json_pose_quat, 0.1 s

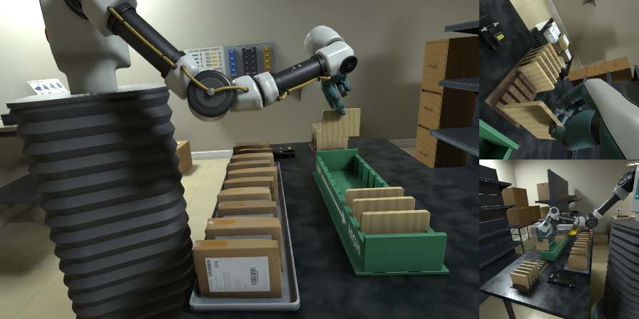R 612 -216 934, 40 -14 -91, 43 90 5, 3, tips 15 38 124, 24 56 125, 7 56 125, -10 41 57, -22 42 51. Base. Camera 39 -931 1093, 32 90 -31, 93 -36 -9
{"arm": {"position": [0.612, -0.216, 0.934], "rotation": [0.215, 0.222, 0.951, -0.024], "gripper": 0.003, "thumb": [0.015, 0.038, 0.124], "index": [0.024, 0.056, 0.125], "middle": [0.007, 0.056, 0.125], "ring": [-0.010, 0.041, 0.057], "little": [-0.022, 0.042, 0.051]}, "base": [0.000, 0.000, 0.000]}

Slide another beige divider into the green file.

{"arm": {"position": [0.585, -0.265, 0.935], "rotation": [0.214, 0.217, 0.952, -0.027], "gripper": 0.000, "thumb": [0.016, 0.052, 0.119], "index": [0.022, 0.049, 0.123], "middle": [0.006, 0.049, 0.122], "ring": [-0.010, 0.043, 0.056], "little": [-0.021, 0.041, 0.052]}}
